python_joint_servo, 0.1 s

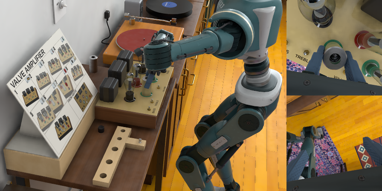R joints 50 117 -33 130 -64 94 -157, 243 -409 1072, 0 0 -100, 0 -100 0, 110. L joints 96 63 -114 139 62 -80 107, 342 243 886, 25 12 -96, 44 -90 0, 39. Torso joints 381. Base. Camera -240 1680 1848, 32 -77 -55, -91 -41 4
right.servo_j([0.869, 2.036, -0.569, 2.276, -1.119, 1.636, -2.735])
right.gripper.move(0.110)
left.servo_j([1.679, 1.097, -1.995, 2.430, 1.077, -1.395, 1.862])
left.gripper.move(0.039)
torso.move(0.381)
base.move(0.000, 0.000, 0.000)

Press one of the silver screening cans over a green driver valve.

right.servo_j([0.869, 2.036, -0.571, 2.277, -1.119, 1.635, -2.735])
left.servo_j([1.681, 1.097, -1.992, 2.428, 1.083, -1.395, 1.858])
left.gripper.move(0.001)
